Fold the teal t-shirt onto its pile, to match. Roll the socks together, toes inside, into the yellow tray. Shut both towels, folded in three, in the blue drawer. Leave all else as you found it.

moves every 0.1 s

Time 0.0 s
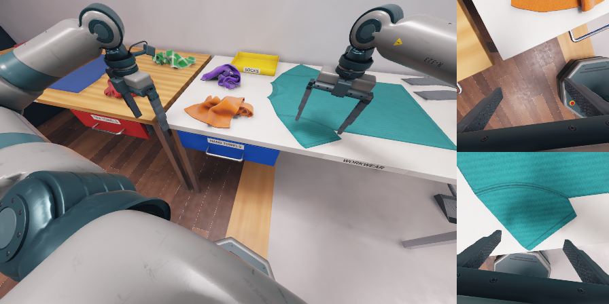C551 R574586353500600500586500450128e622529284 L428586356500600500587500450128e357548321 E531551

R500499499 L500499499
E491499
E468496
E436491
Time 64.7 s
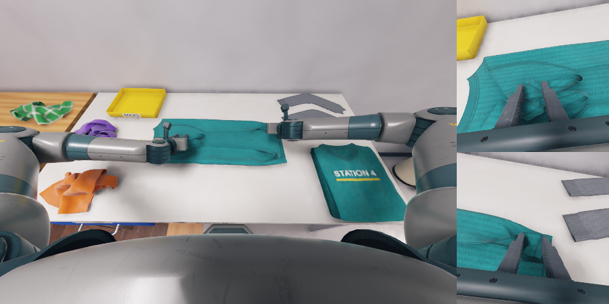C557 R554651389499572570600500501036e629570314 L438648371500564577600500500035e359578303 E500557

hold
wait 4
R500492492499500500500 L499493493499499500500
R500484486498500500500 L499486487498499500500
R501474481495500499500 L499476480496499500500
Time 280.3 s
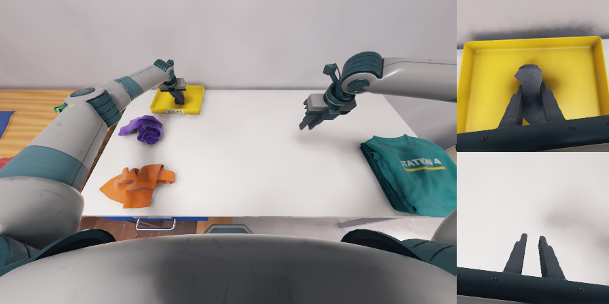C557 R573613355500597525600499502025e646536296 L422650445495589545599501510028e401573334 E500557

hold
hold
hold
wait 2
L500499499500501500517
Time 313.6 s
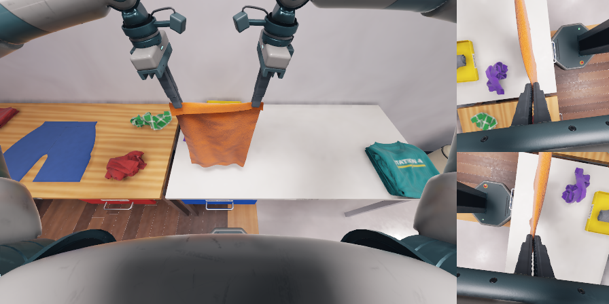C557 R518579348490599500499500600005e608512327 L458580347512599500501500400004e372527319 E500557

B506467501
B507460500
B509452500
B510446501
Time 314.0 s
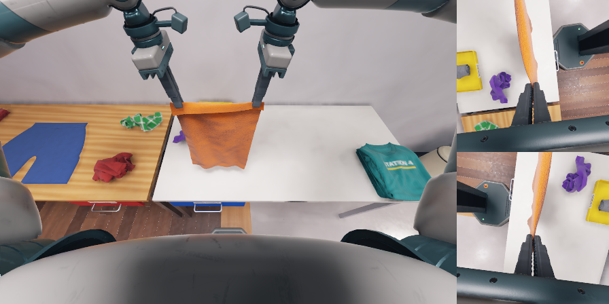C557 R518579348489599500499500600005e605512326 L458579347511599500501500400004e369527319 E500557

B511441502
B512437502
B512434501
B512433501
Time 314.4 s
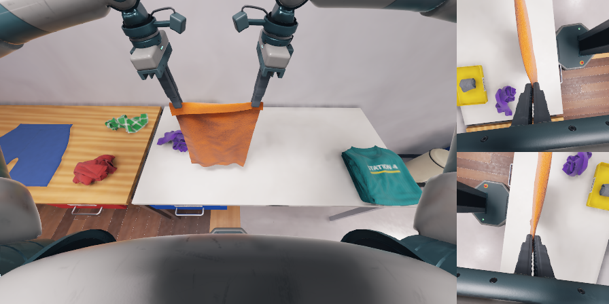C557 R517579348490599500499500600005e604512326 L457579347511599500501500400004e368527318 E500557

B512433501
R502499498 B512434501
B512436501
B511440501
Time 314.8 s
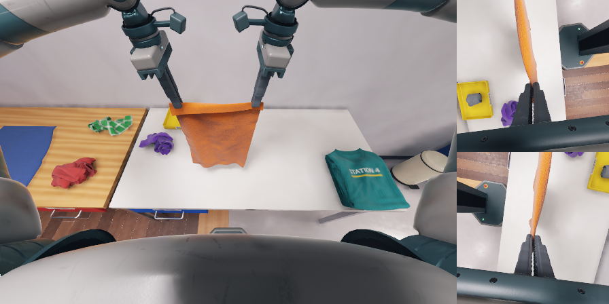C557 R517579348489599500499500600005e603512326 L457579347511599500501500400004e367527318 E500557

B510445501
B509451501
B508459501
B506467501
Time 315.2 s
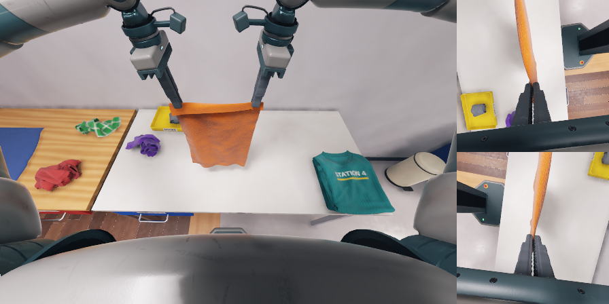C557 R517579348489599500499500600005e604512326 L457579347511599500501500400004e368527318 E500557

B504475501
B503484500
B502493500
hold
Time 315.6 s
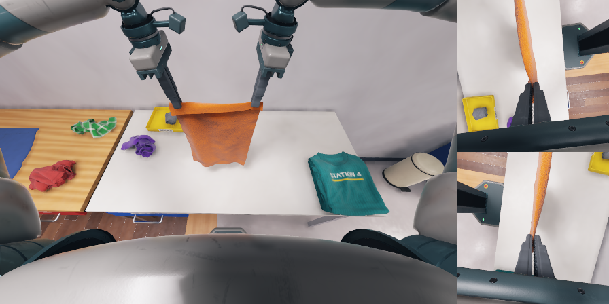C557 R517579348489599500499500600005e605512326 L457579347511599500501500400004e370527318 E500557

hold
hold
hold
hold
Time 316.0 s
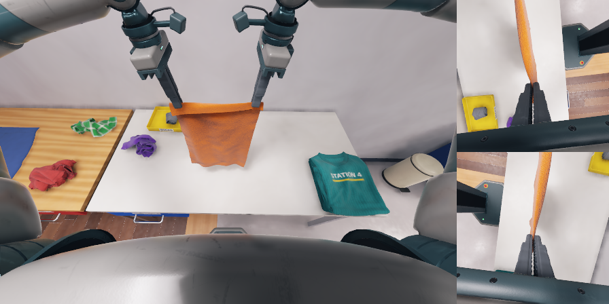C557 R518579348490599500499500600005e607512326 L457579347511599500501500400004e371527319 E500557

hold
hold
R500501498 L500501498
R499507498e499509501 L499507498e501509501
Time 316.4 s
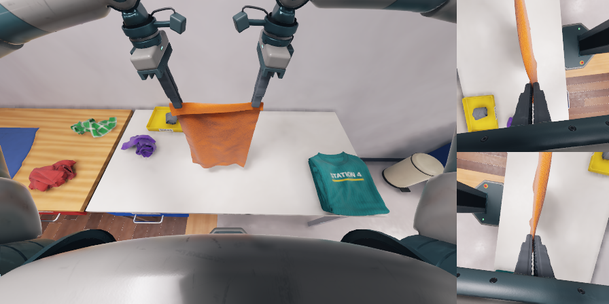C557 R517579348489599500499500600005e607512326 L457580347511599500501500400004e371527319 E500557

R500516498e499518501 L499516498e501518501
R500525499e499527502 L500525499e501527501
R501530499e499531502 L501530499e501531501
R501532499e499532502 L501532499e501532501
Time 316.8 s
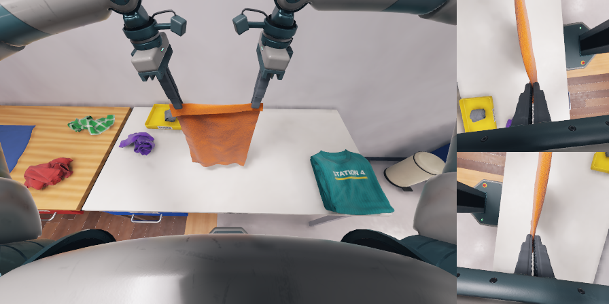C557 R517580348489599500499500600005e607511327 L457581347511599500501500400004e371527319 E500557

R501530499e499531501 L501530499e501531501
R501528499e499531501 L500528499e501531501
R500526498e499530501 L500526498e501530501
R500522498e499527500 L500522498e501527501
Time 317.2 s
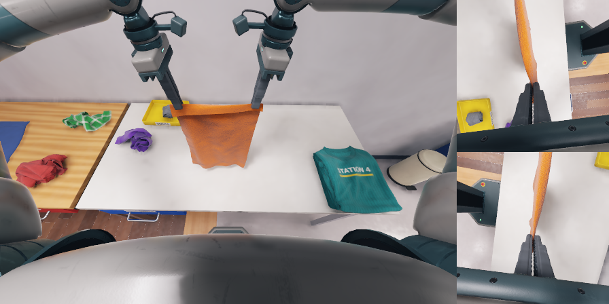C557 R517580348489599500499500600005e607512327 L457581347511599500501500400004e371527319 E500557

R500515498e499520500 L500515498
hold
R501501499
hold
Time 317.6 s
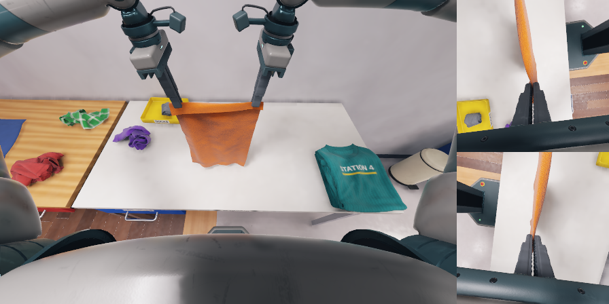C557 R517578348489599500499500600005e607512326 L457579347511599500501500400004e371527319 E500557

hold
hold
hold
R500500499
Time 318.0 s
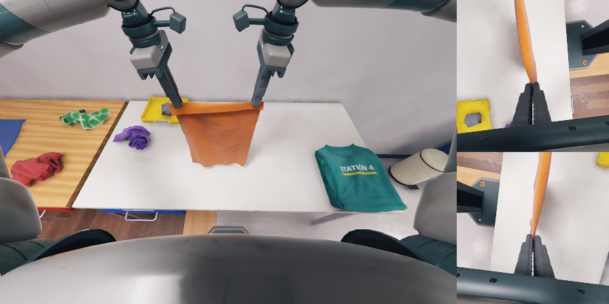C557 R517578348489599500499500600005e607512326 L457579347511599500501500400004e371527319 E500557

hold
hold
hold
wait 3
R502499492 L502499493
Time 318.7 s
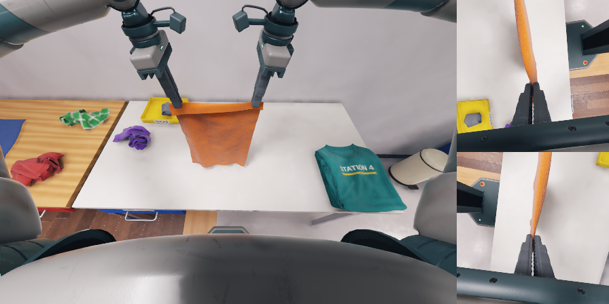C557 R517579348489599500499500600005e607512327 L457579347511599500501500400004e371527319 E500557

R504499484 L504499486
R506500474 L506500476
R508500466500501500500 L508501469500500500500
R510501462 L510503465
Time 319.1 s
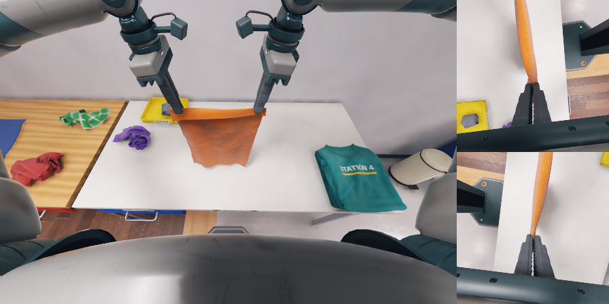C557 R519579340489599500499500600005e609511325 L459580339511599500501500400004e371527318 E500557

R511502462e514496490 L511505464500501500500
R511504463 L511506464
R511505464500501500500 L510508465
R511506463 L511510465
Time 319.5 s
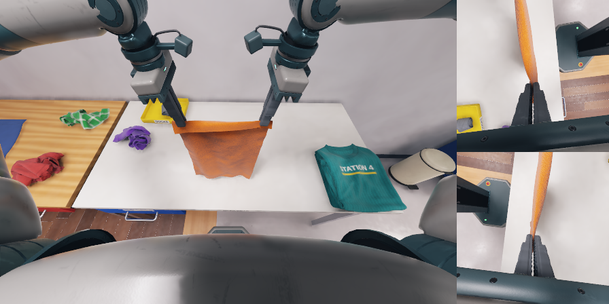C557 R523580328489599501500499600005e614510322 L463582328511599500500500400004e372526319 E500557

R511508464 L511512465e509497505
R510512468 L511516469500500501500e510500508
R509516476 L509519475
R506519490 L506522489
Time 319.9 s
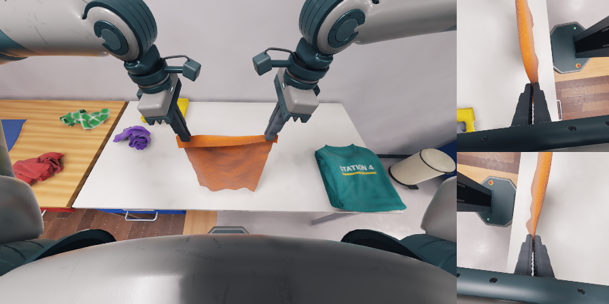C557 R526585319489599501500499600005e617511320 L466588319510599501500501400004e374526322 E500557

R503520504 L502522504499500500500
R501521518 L500522518
R500521527 L500522528
R500522534 L500522534
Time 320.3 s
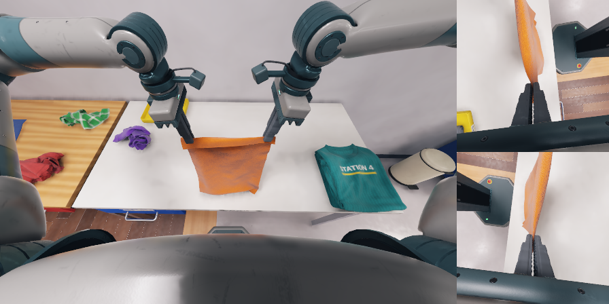C557 R526592325489599500500500600005e618517321 L466595325510599499500499400004e375532323 E500557

R501522536e496519508 L500522536
R501523536e495517508 L500522536
R501524535 L500523534
R501524532 L500524532
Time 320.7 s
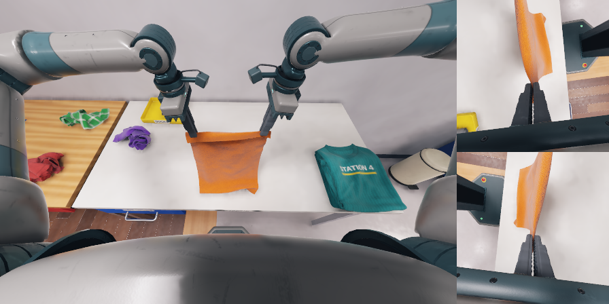C557 R526600337489599500500500600005e617522324 L466603337510599499500499400004e376538324 E500557

R501525529 L500525530
R501525528 L500525528
R500525527 L500526527
R500525526 L500526526
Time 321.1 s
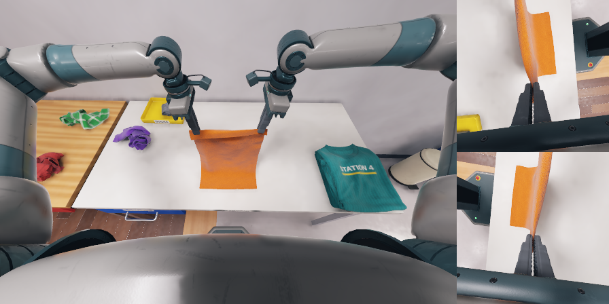C557 R526608346489599500500500600005e615529326 L466612347510599499500499400004e377544325 E500557

R500526525 L500526526e508514505
R500527525e492516508 L500526525e506513506
R501527525 L500527525
R501527526 L500527525
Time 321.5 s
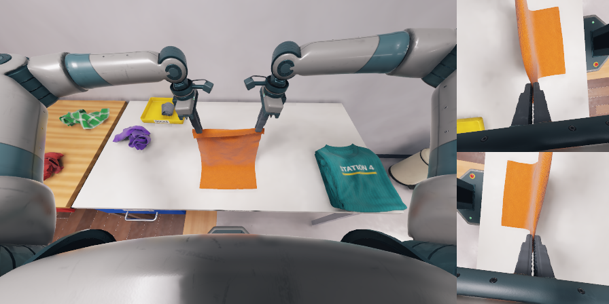C557 R526617355489599500500500600005e613534328 L466620355510599499500499400004e379548327 E500557

R501528525 L500528525
R500527525 L500527525
R500527525 L501527525
R500526526 L500527525
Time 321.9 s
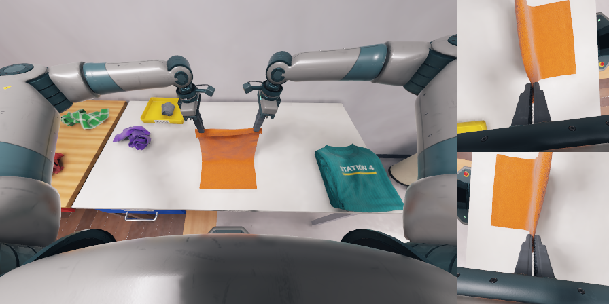C557 R526627364489599500500500600005e610540331 L466630364510599499500499400004e382554328 E500557

R500527526 L500527526
R501527526 L500527526
R501527525e485516508 L500526526
R501526525 L500526525
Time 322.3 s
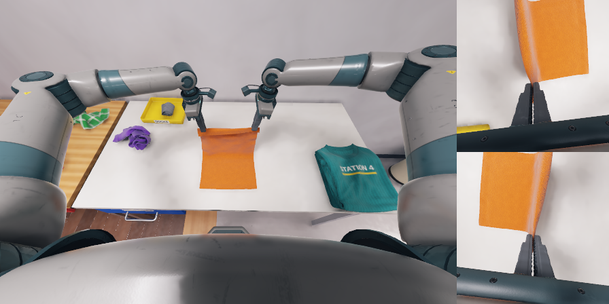C557 R526636372489599499500501600005e607546333 L466639373510599499500499400004e386559330 E500557

R500526525 L500526525
R500526526 L500526525
R500527526 L500527525e518513506
R500527526 L500527526
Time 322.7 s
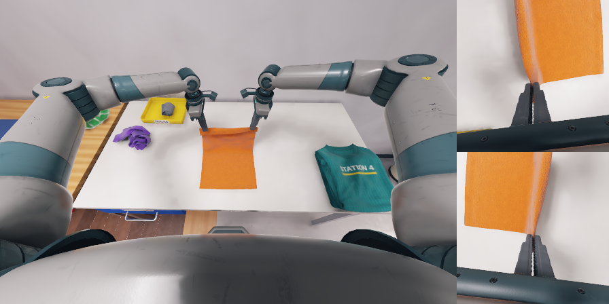C557 R526644380489599500500500600005e602551335 L466647380510599499500499400004e391564332 E500557

R501526525 L500527526
R501526525 L501527525
R501526525 L500526525
R500527526 L500526525
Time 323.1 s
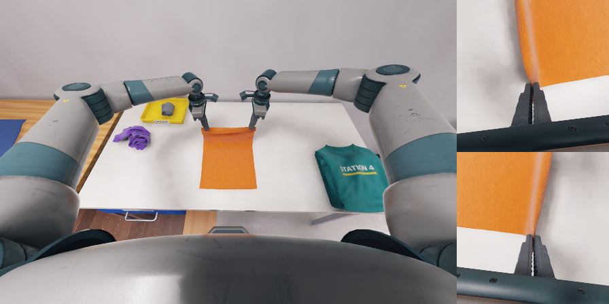C557 R526654390489599500500500600005e596558337 L466657390510599499500499400004e398569334 E500557

R500526525 L500526525
R500522521 L500522522
R501517516 L500517516
R500510509 L500510509
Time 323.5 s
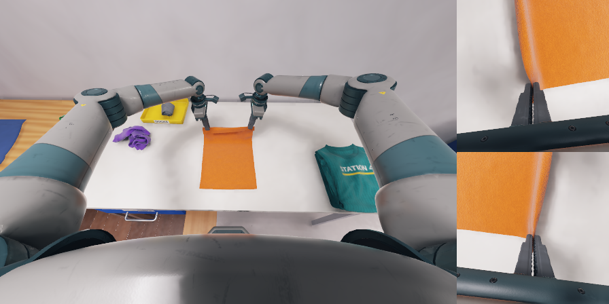C557 R526661397489599500500500600005e589564338 L466665397510599499500499400004e405574335 E500557

hold
hold
R500499499
hold
hold
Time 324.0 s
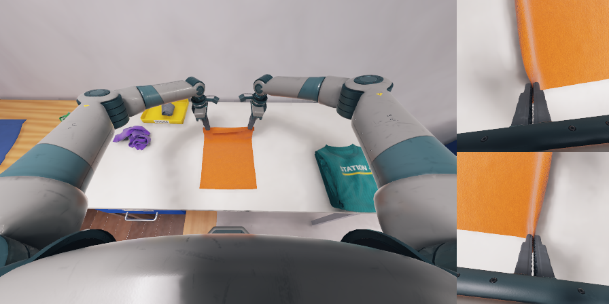C557 R526662397489599500500500600005e588565338 L467666398510599500500500400004e406574335 E500557

hold
hold
R499498499 L499498499
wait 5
R500499494e497498502 L500499494
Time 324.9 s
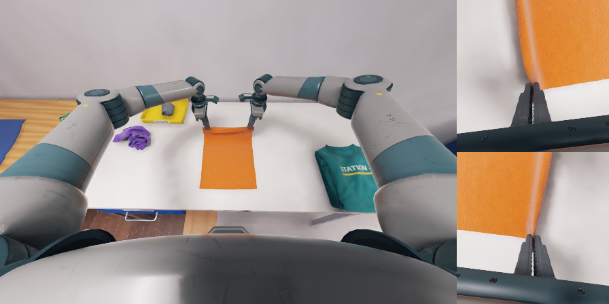C557 R526662397489599500500500600005e588565338 L466665398510599500500500400004e406574335 E500557

R501499489 L500499489
R501499482 L500499483
R501500476 L501499478
R501503474 L501501477e489500496
